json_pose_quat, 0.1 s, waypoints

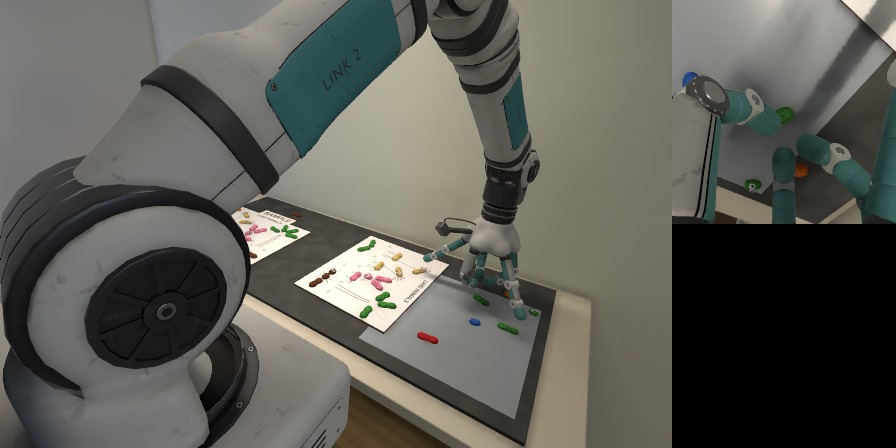R 648 -120 45, -4 2 -100, 93 -37 -4, 20, tips 0 -18 133, 112 -36 130, 10 15 133, -11 15 133, -111 -36 131. Base. Camera -16 -209 453, 74 51 -43, 58 -81 3
{"arm": {"position": [0.648, -0.120, 0.045], "rotation": [0.018, -0.827, -0.562, 0.012], "gripper": 0.020, "thumb": [0.000, -0.018, 0.133], "index": [0.112, -0.036, 0.130], "middle": [0.010, 0.015, 0.133], "ring": [-0.011, 0.015, 0.133], "little": [-0.111, -0.036, 0.131]}, "base": [0.000, 0.000, 0.000]}

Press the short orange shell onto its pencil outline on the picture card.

{"arm": {"position": [0.698, -0.161, 0.031], "rotation": [0.001, -0.857, -0.516, 0.002], "index": [0.114, -0.037, 0.128], "middle": [0.010, 0.014, 0.133], "little": [-0.114, -0.037, 0.128]}}
